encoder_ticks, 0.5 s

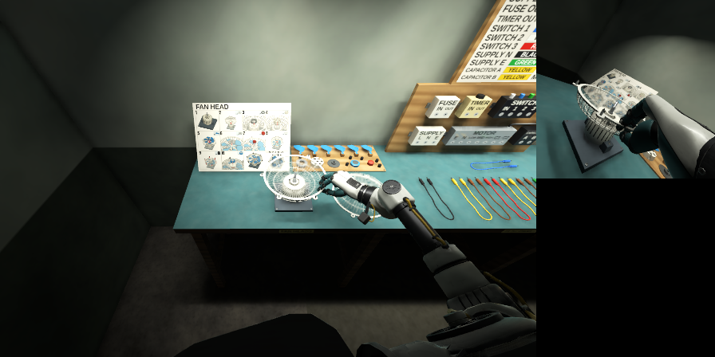R joints 2 45 88 112 -36 -65, 519 -347 114, 52 40 -75, 68 34 65, 0, tips 11 40 123, 24 50 125, 4 53 125, -10 41 57, -20 38 53. Torso joints 430. Base. Head -15 46. Camera 70 -27 708, 67 -18 -72, -26 -97 0
2076,2564,3054,3324,1642,1310,0,11,40,123,24,50,125,4,53,125,-10,41,57,-20,38,53,430,0,0,2048,1877,2571

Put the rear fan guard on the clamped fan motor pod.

2084,2560,3038,3332,1624,1294,1,20,64,112,20,37,120,5,40,117,-10,41,57,-20,38,54,430,0,0,2048,1878,2571
